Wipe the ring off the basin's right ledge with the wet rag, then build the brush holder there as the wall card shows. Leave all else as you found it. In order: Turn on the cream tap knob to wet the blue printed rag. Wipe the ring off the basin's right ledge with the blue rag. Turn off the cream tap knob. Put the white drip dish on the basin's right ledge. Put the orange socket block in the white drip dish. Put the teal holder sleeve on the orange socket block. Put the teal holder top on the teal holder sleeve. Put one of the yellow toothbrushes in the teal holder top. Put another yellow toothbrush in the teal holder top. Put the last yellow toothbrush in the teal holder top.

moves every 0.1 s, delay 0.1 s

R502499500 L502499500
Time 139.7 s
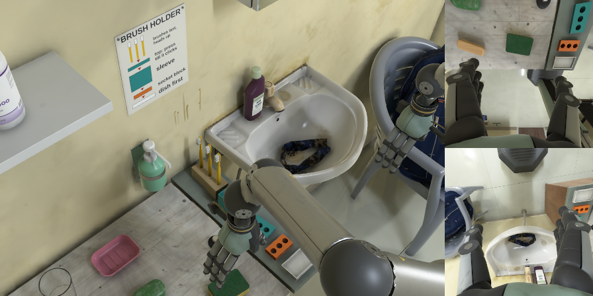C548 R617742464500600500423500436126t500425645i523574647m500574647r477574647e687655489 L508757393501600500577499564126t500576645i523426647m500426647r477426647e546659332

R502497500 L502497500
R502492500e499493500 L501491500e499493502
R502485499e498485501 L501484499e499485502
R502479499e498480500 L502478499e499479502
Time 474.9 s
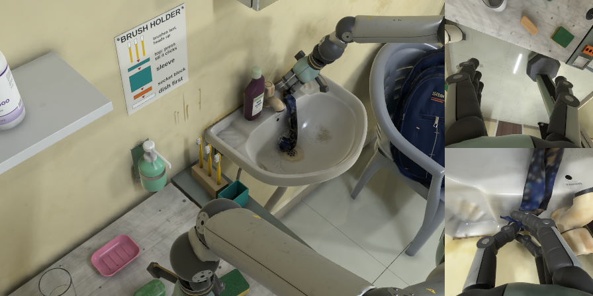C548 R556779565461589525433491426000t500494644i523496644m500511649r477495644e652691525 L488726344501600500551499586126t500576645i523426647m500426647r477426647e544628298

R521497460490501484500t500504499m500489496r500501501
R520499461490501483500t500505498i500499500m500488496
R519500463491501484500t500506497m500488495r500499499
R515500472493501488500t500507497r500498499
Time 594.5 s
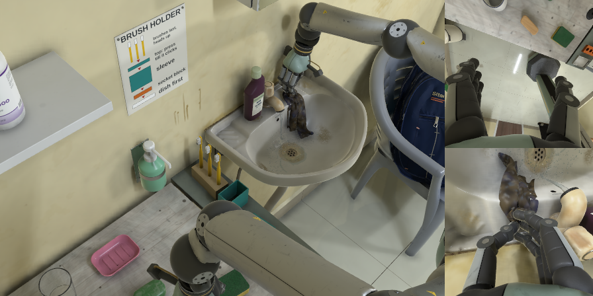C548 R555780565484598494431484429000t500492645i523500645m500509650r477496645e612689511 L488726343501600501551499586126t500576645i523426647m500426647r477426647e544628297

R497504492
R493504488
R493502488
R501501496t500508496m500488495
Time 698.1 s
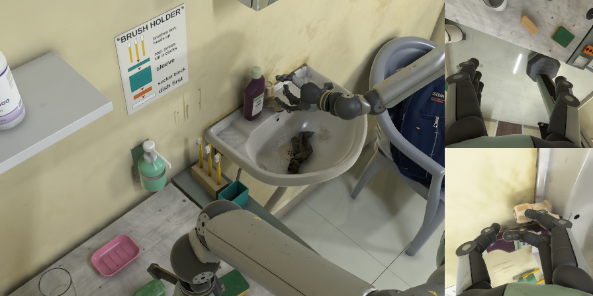C548 R546764544428531562523595480008t500458645i523518646m500484621r477522647e662701524 L488726343501600501551499586126t500576645i523426647m500426647r477426647e544628298

hold
hold
hold
hold
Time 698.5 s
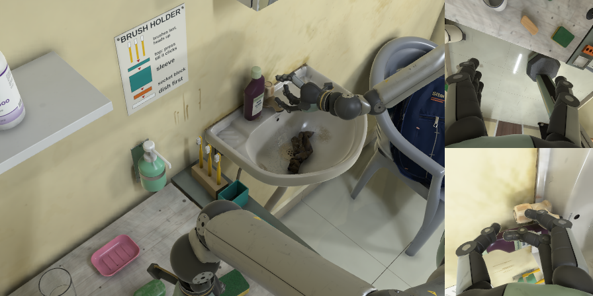C548 R546764544428531562523595480008t500458645i523518646m500484621r477522647e662701524 L488726343501600501551499586126t500576645i523426647m500426647r477426647e544628298

hold
hold
hold
hold
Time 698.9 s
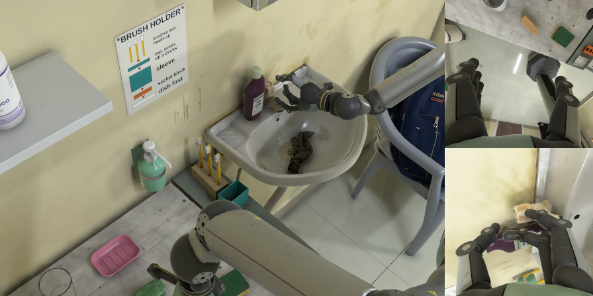C548 R546764544428531562523595480008t500458645i523518646m500484621r477522647e662701524 L488726343501600501551499586126t500576645i523426647m500426647r477426647e544628298

hold
hold
hold
hold
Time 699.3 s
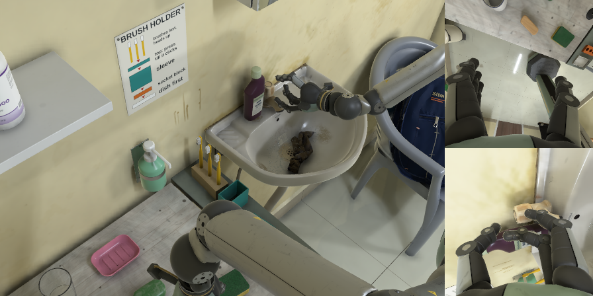C548 R546764544428531562523595480008t500458645i523518646m500484621r477522647e662701524 L488726343501600501551499586126t500576645i523426647m500426647r477426647e544628298

hold
hold
hold
hold
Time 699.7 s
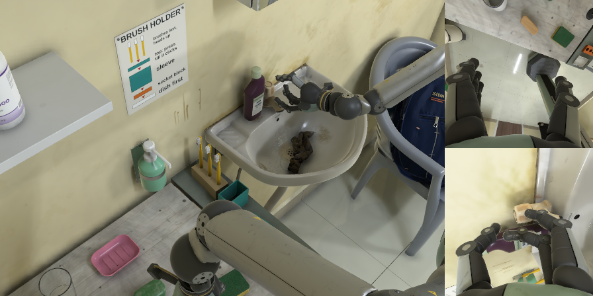C548 R546764544428531562523595480008t500458645i523518646m500484621r477522647e662701524 L488726343501600501551499586126t500576645i523426647m500426647r477426647e544628298

hold
hold
hold
hold
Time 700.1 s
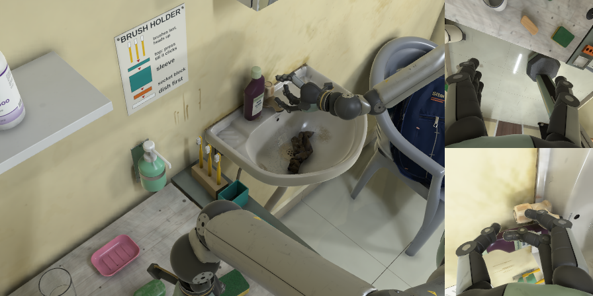C548 R546764544428531562523595480008t500458645i523518646m500484621r477522647e662701524 L488726343501600501551499586126t500576645i523426647m500426647r477426647e544628298

hold
hold
hold
hold
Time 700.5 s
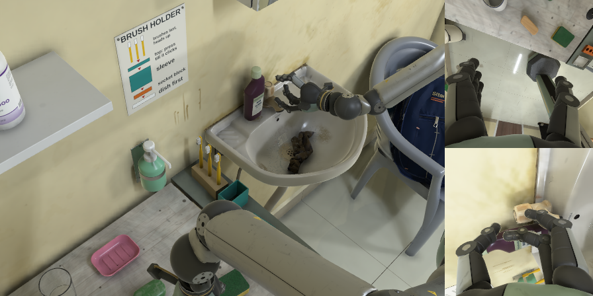C548 R546764544428531562523595480008t500458645i523518646m500484621r477522647e662701524 L488726343501600501551499586126t500576645i523426647m500426647r477426647e544628298

hold
hold
hold
hold
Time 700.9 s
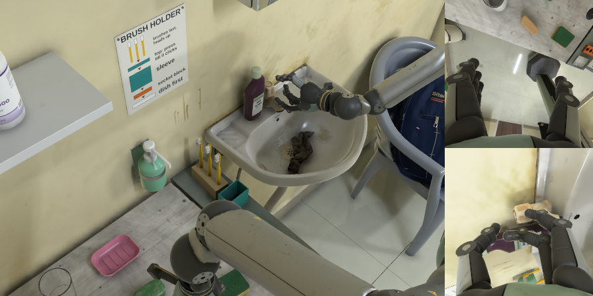C548 R546764544428531562523595480008t500458645i523518646m500484621r477522647e662701524 L488726343501600501551499586126t500576645i523426647m500426647r477426647e544628298

hold
hold
hold
hold
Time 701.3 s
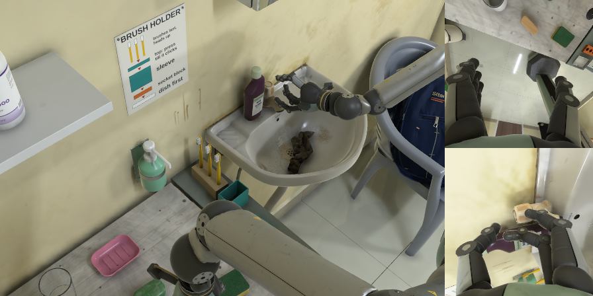C548 R546764544428531562523595480008t500458645i523518646m500484621r477522647e662701524 L488726343501600501551499586126t500576645i523426647m500426647r477426647e544628298

hold
hold
hold
hold
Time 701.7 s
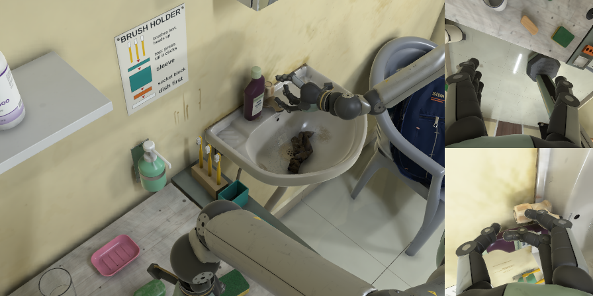C548 R546764544428531562523595480008t500458645i523518646m500484621r477522647e662701524 L488726343501600501551499586126t500576645i523426647m500426647r477426647e544628298

hold
hold
hold
hold
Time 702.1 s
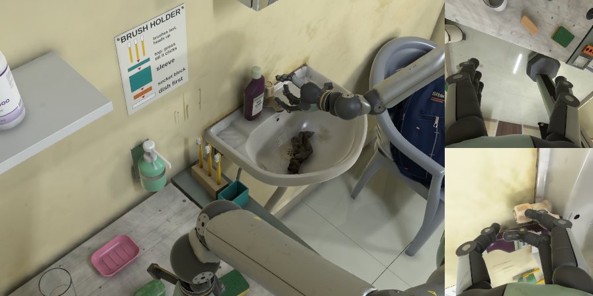C548 R546764544428531562523595480008t500458645i523518646m500484621r477522647e662701524 L488726343501600501551499586126t500576645i523426647m500426647r477426647e544628298

hold
hold
hold
hold
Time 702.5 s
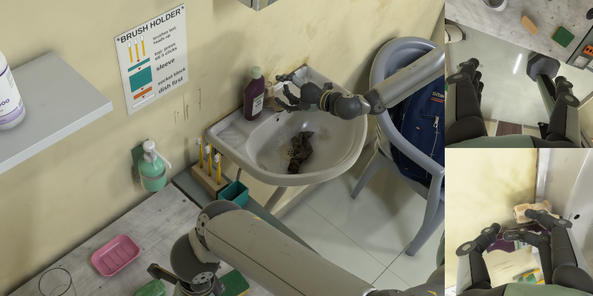C548 R546764544428531562523595480008t500458645i523518646m500484621r477522647e662701524 L488726343501600501551499586126t500576645i523426647m500426647r477426647e544628298

hold
hold
hold
hold
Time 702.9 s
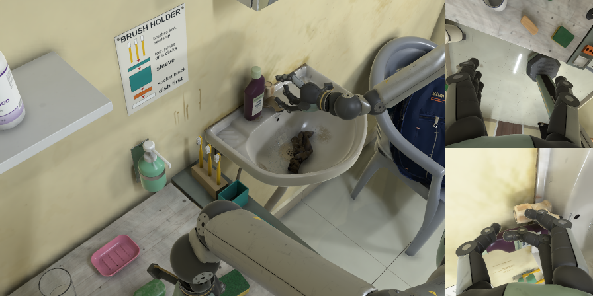C548 R546764544428531562523595480008t500458645i523518646m500484621r477522647e662701524 L488726343501600501551499586126t500576645i523426647m500426647r477426647e544628298

hold
hold
hold
hold
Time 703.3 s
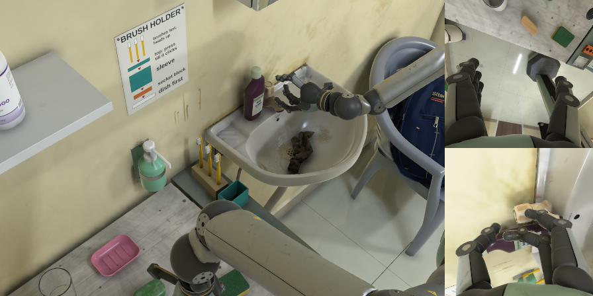C548 R546764544428531562523595480008t500458645i523518646m500484621r477522647e662701524 L488726343501600501551499586126t500576645i523426647m500426647r477426647e544628298

hold
hold
hold
hold
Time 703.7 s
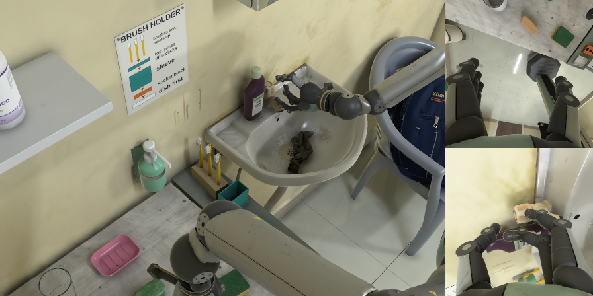C548 R546764544428531562523595480008t500458645i523518646m500484621r477522647e662701524 L488726343501600501551499586126t500576645i523426647m500426647r477426647e544628298

hold
hold
hold
hold
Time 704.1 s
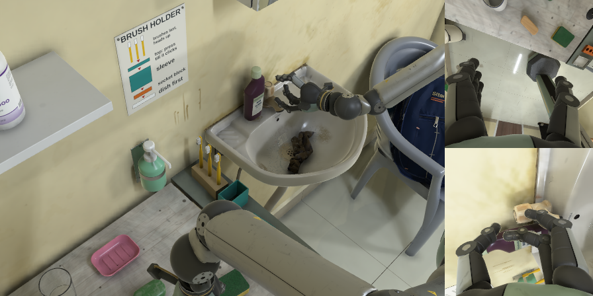C548 R546764544428531562523595480008t500458645i523518646m500484621r477522647e662701524 L488726343501600501551499586126t500576645i523426647m500426647r477426647e544628298

hold
hold
hold
hold
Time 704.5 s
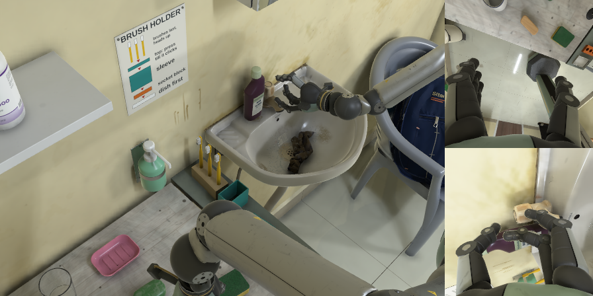C548 R546764544428531562523595480008t500458645i523518646m500484621r477522647e662701524 L488726343501600501551499586126t500576645i523426647m500426647r477426647e544628298

hold
hold
hold
hold
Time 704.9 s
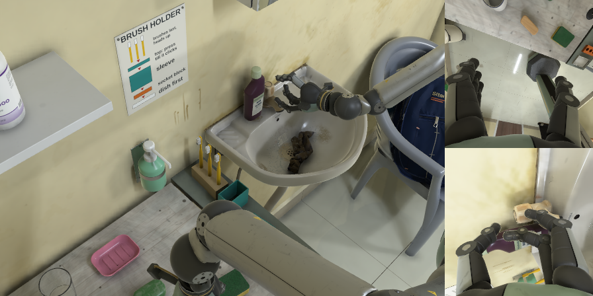C548 R546764544428531562523595480008t500458645i523518646m500484621r477522647e662701524 L488726343501600501551499586126t500576645i523426647m500426647r477426647e544628298

hold
hold
hold
hold
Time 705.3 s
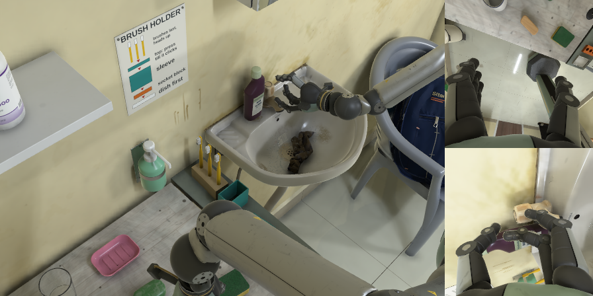C548 R546764544428531562523595480008t500458645i523518646m500484621r477522647e662701524 L488726343501600501551499586126t500576645i523426647m500426647r477426647e544628298

hold
hold
hold
hold
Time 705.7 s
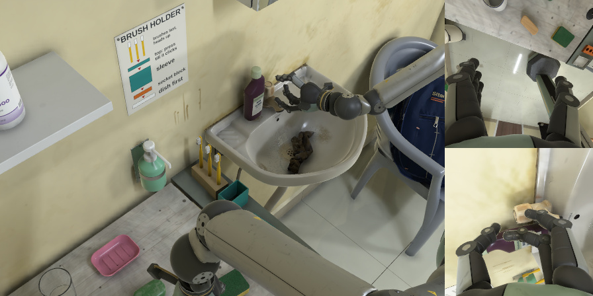C548 R546764544428531562523595480008t500458645i523518646m500484621r477522647e662701524 L488726343501600501551499586126t500576645i523426647m500426647r477426647e544628298

hold
hold
hold
hold
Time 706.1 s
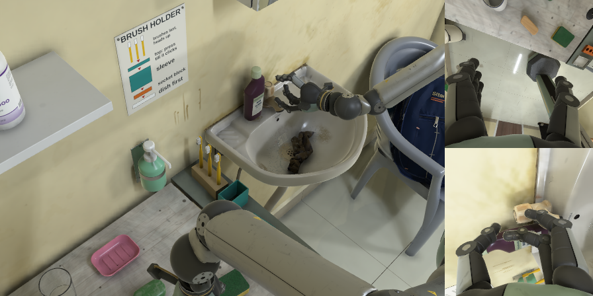C548 R546764544428531562523595480008t500458645i523518646m500484621r477522647e662701524 L488726343501600501551499586126t500576645i523426647m500426647r477426647e544628298

hold
hold
hold
hold
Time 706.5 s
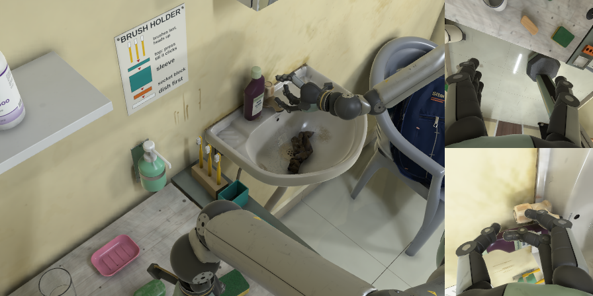C548 R546764544428531562523595480008t500458645i523518646m500484621r477522647e662701524 L488726343501600501551499586126t500576645i523426647m500426647r477426647e544628298

hold
hold
hold
hold
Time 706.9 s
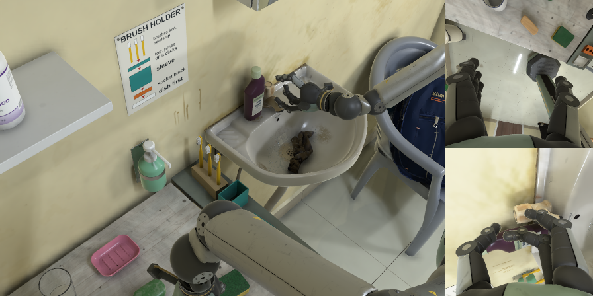C548 R546764544428531562523595480008t500458645i523518646m500484621r477522647e662701524 L488726343501600501551499586126t500576645i523426647m500426647r477426647e544628298

hold
hold
hold
hold
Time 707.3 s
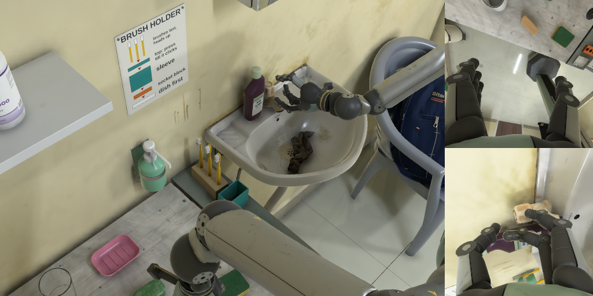C548 R546764544428531562523595480008t500458645i523518646m500484621r477522647e662701524 L488726343501600501551499586126t500576645i523426647m500426647r477426647e544628298

hold
hold
hold
hold
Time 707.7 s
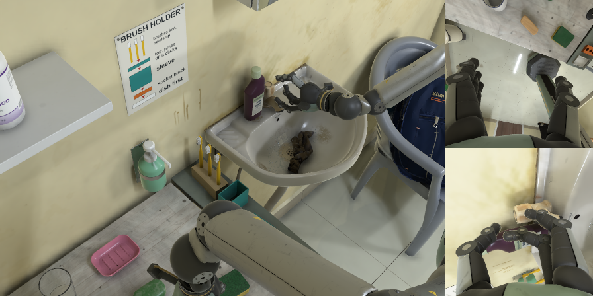C548 R546764544428531562523595480008t500458645i523518646m500484621r477522647e662701524 L488726343501600501551499586126t500576645i523426647m500426647r477426647e544628298

hold
hold
hold
hold
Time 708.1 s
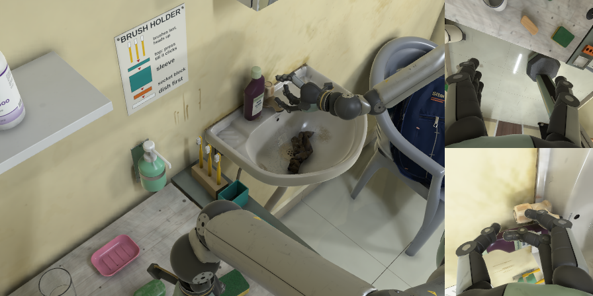C548 R546764544428531562523595480008t500458645i523518646m500484621r477522647e662701524 L488726343501600501551499586126t500576645i523426647m500426647r477426647e544628298

hold
hold
hold
hold
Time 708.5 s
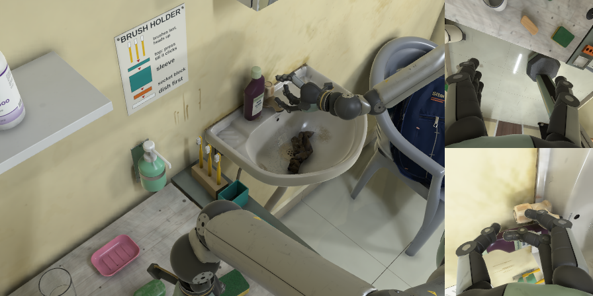C548 R546764544428531562523595480008t500458645i523518646m500484621r477522647e662701524 L488726343501600501551499586126t500576645i523426647m500426647r477426647e544628298

hold
hold
hold
hold
